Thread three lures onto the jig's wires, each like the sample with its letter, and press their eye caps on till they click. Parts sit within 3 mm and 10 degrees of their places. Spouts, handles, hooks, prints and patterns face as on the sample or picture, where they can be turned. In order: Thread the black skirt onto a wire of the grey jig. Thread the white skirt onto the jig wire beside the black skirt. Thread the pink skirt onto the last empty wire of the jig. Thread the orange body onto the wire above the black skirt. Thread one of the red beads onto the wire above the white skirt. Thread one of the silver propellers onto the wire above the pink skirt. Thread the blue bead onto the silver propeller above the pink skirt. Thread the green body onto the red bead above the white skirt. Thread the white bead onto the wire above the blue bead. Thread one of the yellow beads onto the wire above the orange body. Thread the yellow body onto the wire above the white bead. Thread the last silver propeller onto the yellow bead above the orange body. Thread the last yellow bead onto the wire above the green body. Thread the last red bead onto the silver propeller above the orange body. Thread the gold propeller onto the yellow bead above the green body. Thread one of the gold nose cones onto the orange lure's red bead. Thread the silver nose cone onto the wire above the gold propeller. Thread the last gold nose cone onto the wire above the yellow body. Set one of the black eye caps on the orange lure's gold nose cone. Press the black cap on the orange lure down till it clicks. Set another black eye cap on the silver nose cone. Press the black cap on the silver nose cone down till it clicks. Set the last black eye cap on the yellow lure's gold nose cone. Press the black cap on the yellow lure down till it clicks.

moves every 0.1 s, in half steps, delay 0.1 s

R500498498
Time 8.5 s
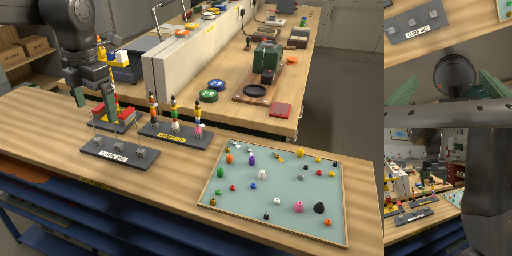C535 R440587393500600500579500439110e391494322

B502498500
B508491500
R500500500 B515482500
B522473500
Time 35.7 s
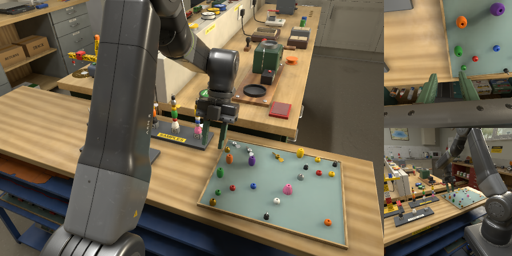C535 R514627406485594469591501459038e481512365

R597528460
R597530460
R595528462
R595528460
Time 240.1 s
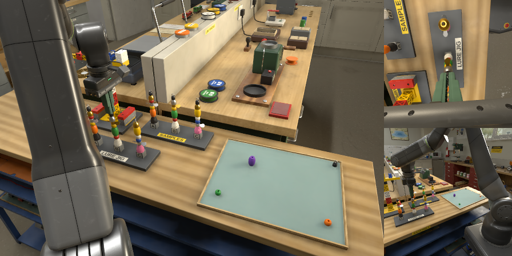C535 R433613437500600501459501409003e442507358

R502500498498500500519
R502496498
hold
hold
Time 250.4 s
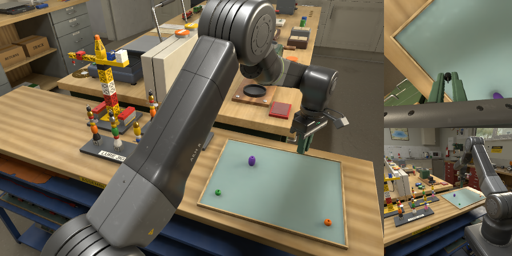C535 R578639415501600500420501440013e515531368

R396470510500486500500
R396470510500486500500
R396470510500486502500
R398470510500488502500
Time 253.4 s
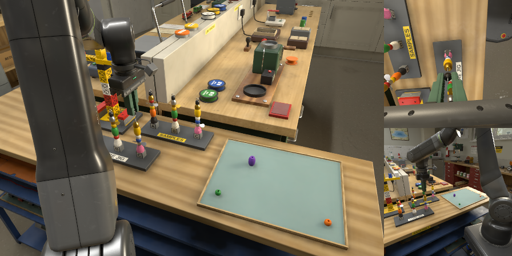C535 R453609428500600500460500409013e451501349

R502498498
hold
R502500498
R502508498
R502516498
R500520498
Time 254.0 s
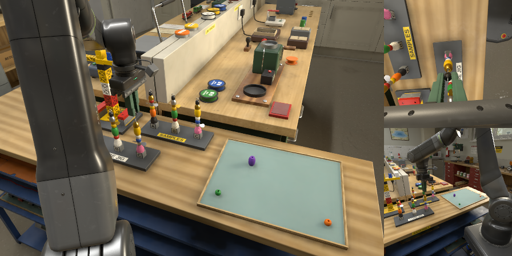C535 R453610428500600501460500409013e451502350

R500518498
R500516496
R502512496
R502506498
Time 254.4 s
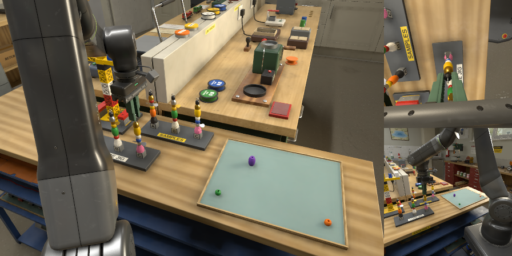C535 R453614428500600500460500409013e451503352

hold
hold
R502498498
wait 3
R500498498500500500510
R500498498500500500508
hold
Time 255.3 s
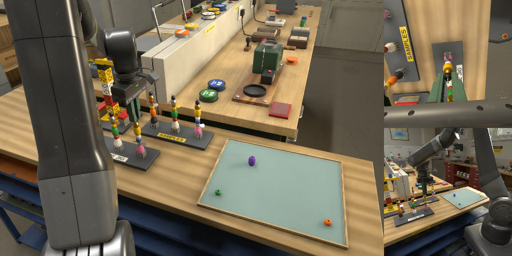C535 R453615428500600500460500409013e451503352

hold
hold
hold
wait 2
R502488498
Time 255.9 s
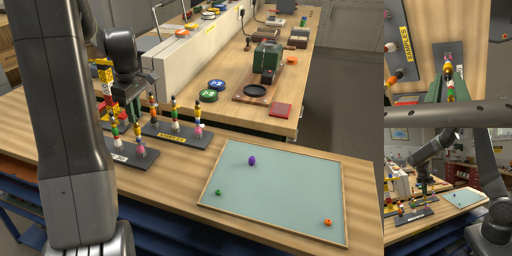C535 R453615428500600500460500409021e451503352

R502480498500500500486
R500484496
R500494496
hold
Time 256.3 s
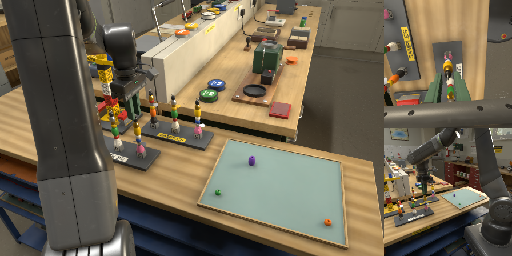C535 R453612428500600500460500409015e451502351

hold
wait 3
R502506498
R502512498
R502514498
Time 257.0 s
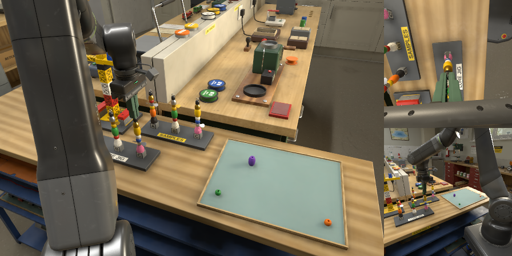C535 R453613428500600500460500409003e451502351

R500518498
R500524498
R502528498
R500528498
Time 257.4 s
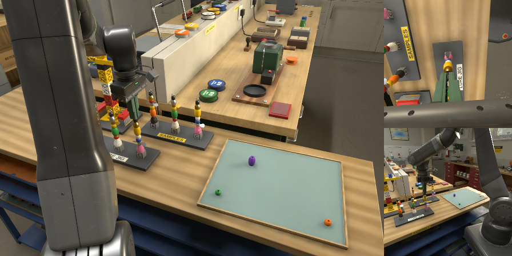C535 R453613428500600501460501409003e451502352

hold
hold
hold
R500514498
R500500498498500500519
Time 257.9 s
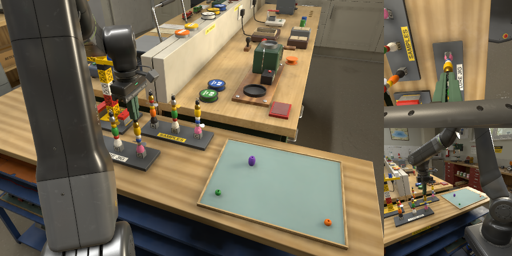C535 R453613428500600501460501409003e451502352

R500498498
hold
R502498498
R502498498500498500500
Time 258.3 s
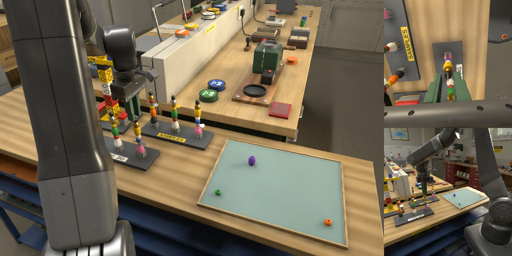C535 R453613428500600500460500409022e451502351

R502502498500486500500
R500504498500472500500
R500506498500466500500
R502506498500466500500
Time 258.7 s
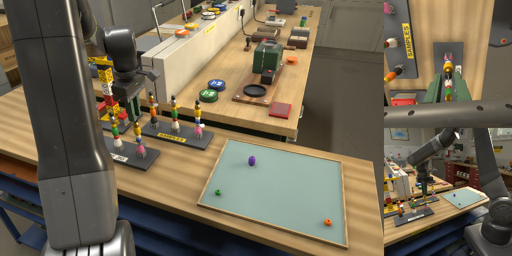C535 R453614428500600500470500405022e451503352

R502506496500466500500
R500504496500470500500
R500502498500482500500
hold
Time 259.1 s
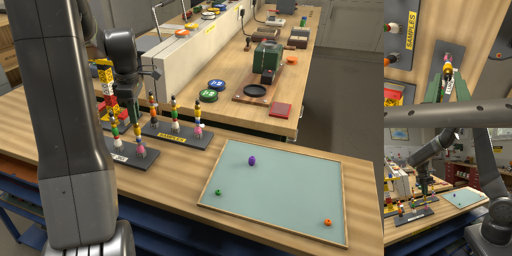C535 R453615428500600500495500400022e451503353

hold
R502498498500500500478
hold
hold
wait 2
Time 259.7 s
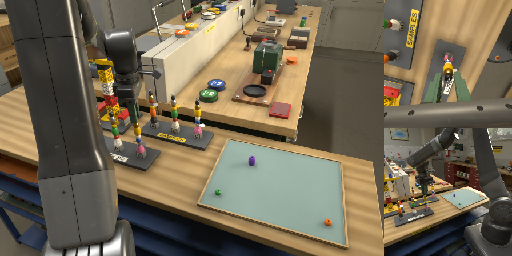C535 R453615428500600500498500400022e450503353

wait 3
R500498498
R500496498
hold
hold
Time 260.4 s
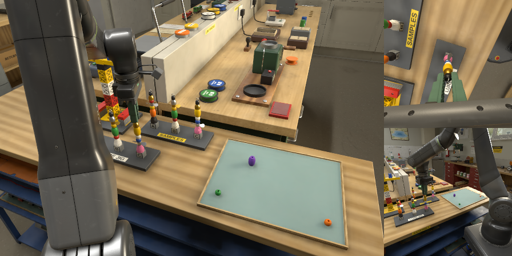C535 R453615428501600500497500400012e450503353

R500498498
R500498498502500502511
hold
R500500498500500500500
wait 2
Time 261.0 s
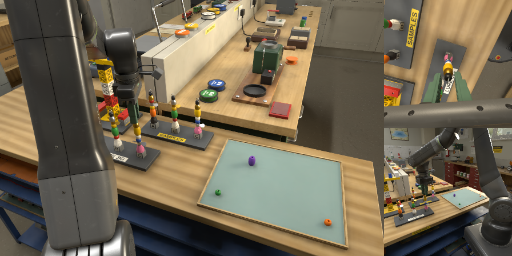C535 R453615428500600500497500400023e451503353

R502498498
hold
hold
R500470498
R500440498500500500540
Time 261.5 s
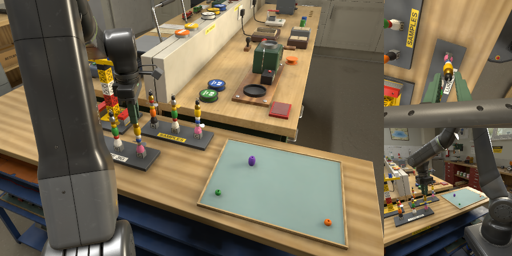C535 R453615428500600500497500400023e451503353

R502420496500500500540
R502414496500500500540
R500428498500500500540
R500450498500500500540
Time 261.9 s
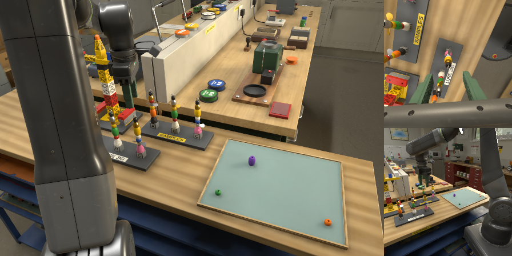C535 R453598428500600500497500400062e452500345

R502474498500500500540
R502490498500500500540
R500498498500500500537
R500500498
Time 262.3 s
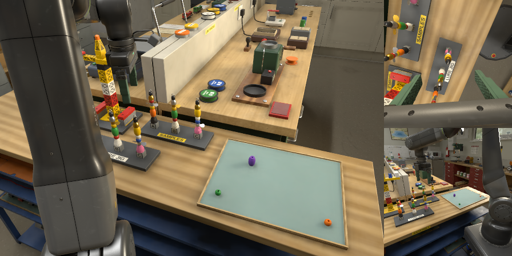C535 R453593428500600500497500400103e452499342

hold
hold
hold
hold
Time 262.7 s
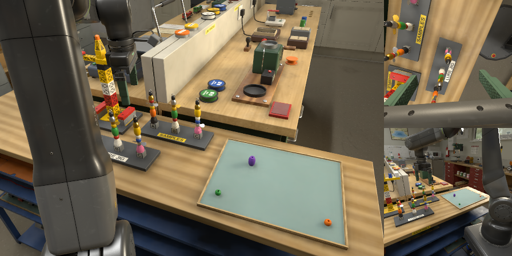C535 R453593428500600500497500400110e452499343

hold
hold
hold
hold
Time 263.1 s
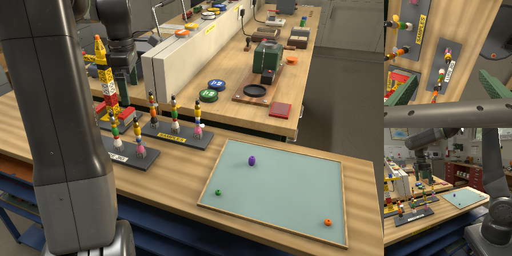C535 R453593428500600500497500400110e452499343

hold
hold
hold
hold
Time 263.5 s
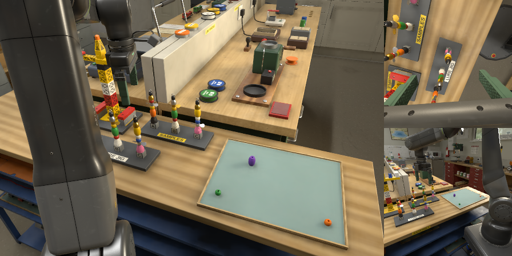C535 R453593428500600500497500400110e452499343

done
